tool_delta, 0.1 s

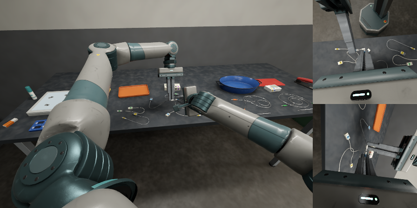R 129 426 593, -16 53 83, -13 -85 52, 7. L 80 430 609, 5 90 -43, -98 -3 -18, 5. Camera 1390, 0 61 79, 100 0 0

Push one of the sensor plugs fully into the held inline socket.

R500500500500500500494 L500493500501500500495
